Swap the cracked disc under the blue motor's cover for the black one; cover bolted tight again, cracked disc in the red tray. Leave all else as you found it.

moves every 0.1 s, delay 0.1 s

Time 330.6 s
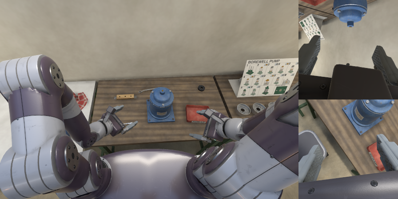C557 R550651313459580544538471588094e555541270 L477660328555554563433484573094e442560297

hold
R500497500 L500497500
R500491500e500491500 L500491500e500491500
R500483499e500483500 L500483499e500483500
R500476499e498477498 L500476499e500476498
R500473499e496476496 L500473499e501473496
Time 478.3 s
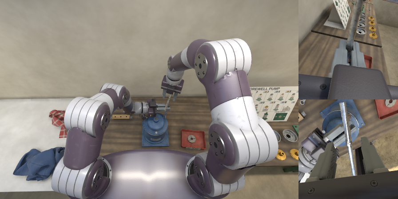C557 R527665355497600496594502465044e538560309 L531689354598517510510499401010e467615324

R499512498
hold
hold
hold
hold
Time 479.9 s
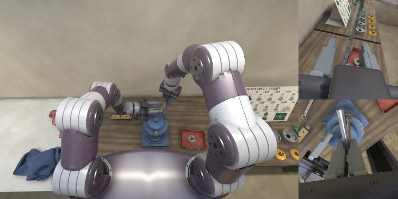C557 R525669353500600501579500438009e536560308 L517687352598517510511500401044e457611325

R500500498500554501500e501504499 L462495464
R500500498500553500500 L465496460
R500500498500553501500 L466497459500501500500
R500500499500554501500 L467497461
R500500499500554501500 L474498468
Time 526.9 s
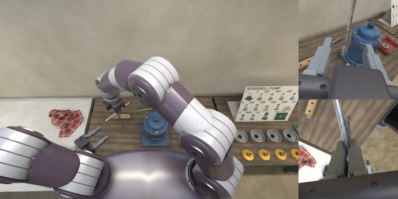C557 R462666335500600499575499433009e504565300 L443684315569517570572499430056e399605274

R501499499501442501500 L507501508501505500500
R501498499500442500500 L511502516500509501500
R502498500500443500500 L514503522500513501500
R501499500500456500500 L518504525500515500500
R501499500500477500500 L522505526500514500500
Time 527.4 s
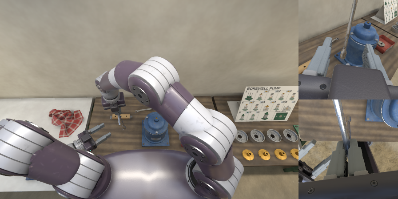C557 R462666335500600500592500539009e504565300 L448685323579517559560500420056e403607290

L525505524500510500500
L526504519
L525504514
L523503511
L517502507
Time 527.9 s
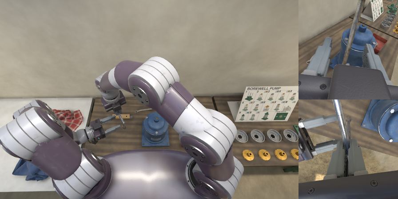C557 R462666334501600500587500550009e503565299 L460688333586517549550500413056e413610303

L508501503
hold
L500499499
hold
hold
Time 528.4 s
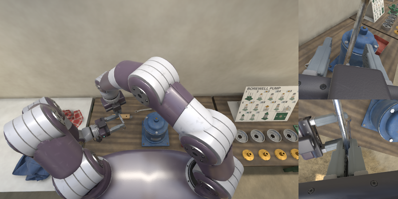C557 R462666335501600500587500549009e503565299 L463689335585517549550500413056e414610304

hold
R503498499
hold
hold
hold
L501499499500501500460
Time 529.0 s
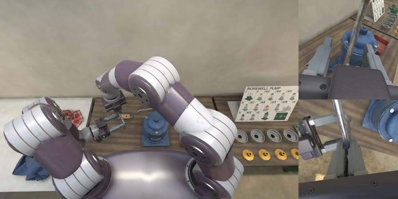C557 R462666335500600500587500549009e503565299 L463689335585517549550500414056e414610304

L501499499500501500460
R502499499 L501499499500500500465
hold
hold
hold
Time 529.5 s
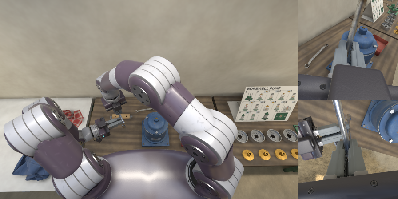C557 R462666335500600500587500549009e504565299 L463689335586517549549501413009e414610304

hold
hold
R502499498500499500540
R502499498500499500540
R502499498500500500540
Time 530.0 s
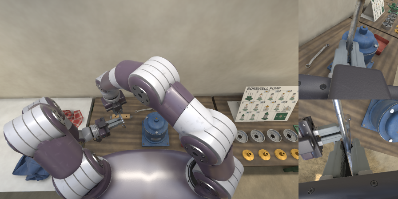C557 R462666335500600500587500550033e504565299 L463689335585517549550500413009e414610304

R502499498500500500512
hold
hold
R501493499
R501481499
R505469498500502500500 L501500499498499500500
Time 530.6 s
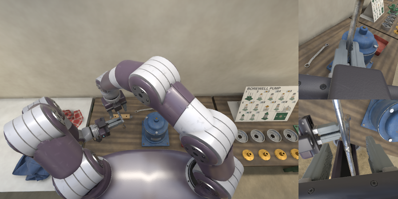C557 R462664335500600500587500550060e505563298 L463689335585517549550500413009e414610304

R513463496500504500500 L500504500494498501500
R525469495500508500500 L499507501490497501500
R540485493500514500500 L498510502486495500500
R551498492500517500500 L497512503483494500500
R554502492500518500500 L496512503482493500500
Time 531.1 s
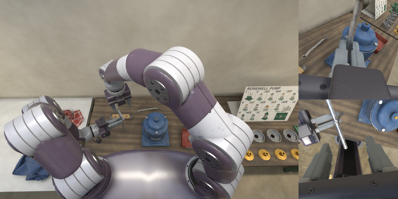C557 R474651333500600500593500536060e517552293 L462693336582526550555485418009e414608306

R554502491499519499500 L496512502483493500500
R554502491499519499500 L495512501483492500500
R554502491500519499500 L495512500483492500500
R554502491500518499500 L494512500483492500500
R554502491500518499500 L494512500483491500500
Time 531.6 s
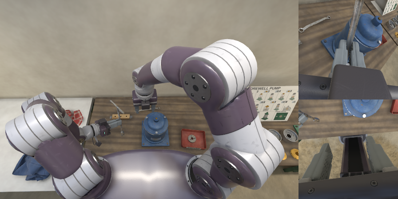C557 R501652329499600500600501504060e531546287 L459700338576543550565460435009e415606307

R554502491500519499500 L494512500484490500500
R555502491500519499500 L493511499484490500500
R555502491500518499500 L493511498484490500500
R554502491500518499500 L493511498485489500500
R552502491500518499500 L493511497485489500500
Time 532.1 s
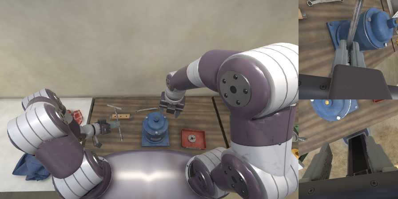C557 R528654325499600500596501471060e543543281 L455707338567557547574444463009e415605310

R545502492500516498500 L492511497485489500500
R535501494500512498500 L492511497485488500500
R523501495500508499500 L492511496485488499500
R511500497 L492511496486488499500
L491511496486487500500
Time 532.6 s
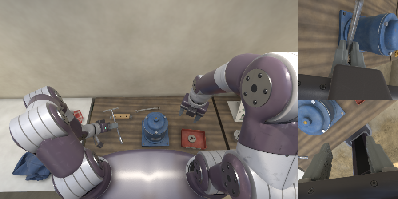C557 R546654322499600500587501450060e547543278 L450713337558569542578437496009e415604312

L492511495486487501500
L492510494487487500500
L493510494487486500500
L492510494487486500500
L492510494488486501500
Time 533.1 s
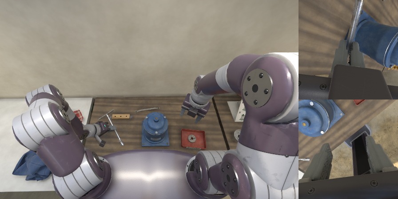C557 R546654322500600500587500451060e547543278 L446719334549579537575440528009e416605314

L492510493488486501500
L492510492488486501500
L493509492488485501500
L493509492488485501500
L493509492489485501500
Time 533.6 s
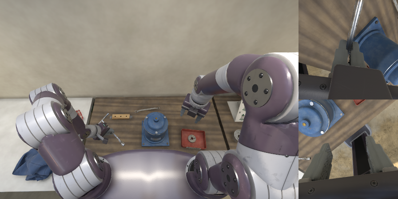C557 R546654322500600500587500451060e547543278 L442726331538588529562453562009e417606317

L493509492489485501500
L493509491489484501500
L493509491490484501500
L494508490490484501500
L494508490490485502500
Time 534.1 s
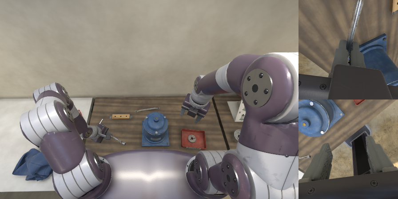C557 R546654322500600500587500451060e547543278 L437732327530593520541468586009e417609319

L495508490489484502500e505504501
L495508490490484502500e505504501
L495507490490484502500
L495506489491484502500
L495509490491484503500
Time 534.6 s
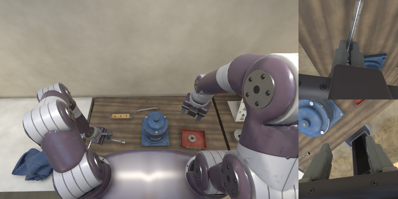C557 R546653322500600500587500451060e547542278 L434736322523597509514487598009e418610320

L496513489491484503500
L498522491492486502500
L499534494495491502500
L499543497498496501500
L499544499
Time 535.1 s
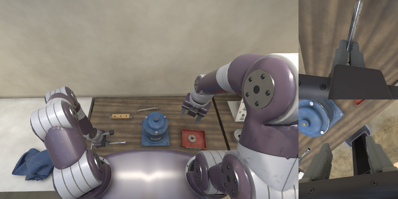C557 R546654322500600500587500451060e547542278 L433746318518598501492500600009e419620322

L500540500
L500532500
L500522500
L500511500
L500505500
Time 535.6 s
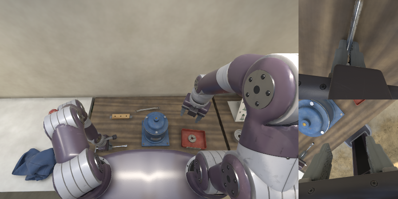C557 R546654322500600500587500451060e547542277 L433766318518598501491501600009e419640321

L500504500
L500504500
hold
hold
hold
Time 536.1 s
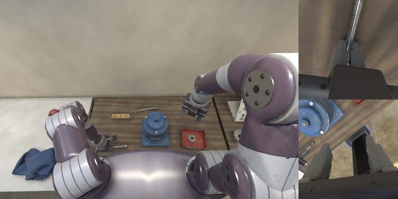C557 R546654322500600500587500451060e547542278 L432767318518598501491500600009e419641321

hold
hold
R499499501
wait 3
L500503500500500501535
hold
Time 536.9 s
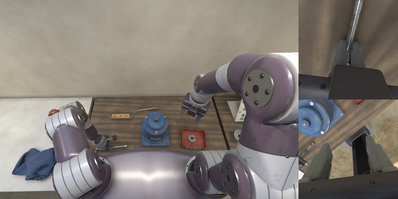C557 R546654323500600500587500451060e547542278 L432767318518598501491500600009e419641321

hold
hold
R500500499 L500494500
L500483500
L500470499
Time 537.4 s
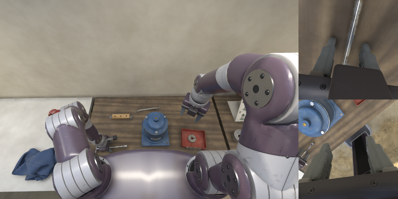C557 R546654323500600500587500451060e547542278 L432766318517598501491500600044e420639321

L499461499
L498455498
R501499498500500500500 L495451497
L493448497
L492448497
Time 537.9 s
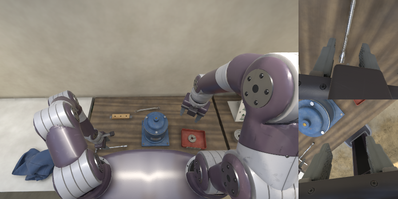C557 R546654323500600500587500451060e547542278 L431745318517599502491500600044e417616321

L493453498
L495463498
L497476498
L499488498
hold
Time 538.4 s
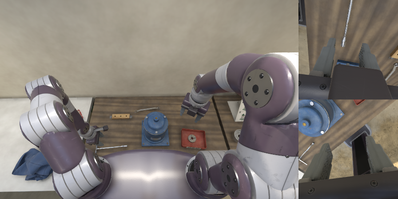C557 R546654323500600500587500451060e547542278 L427726318517599502491500600044e414599320

hold
hold
hold
hold
hold
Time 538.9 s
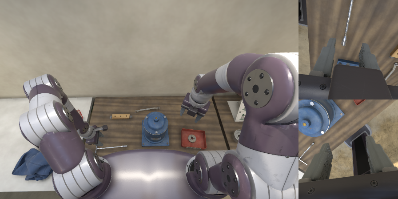C557 R546654323500600500587500451060e547542278 L428726317517598501491500600044e414599320

hold
hold
hold
hold
hold
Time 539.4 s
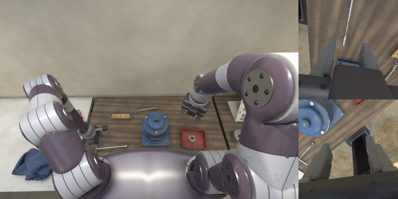C557 R546654323500600500587500451060e547542278 L428726317517598501491500600044e414600320

done
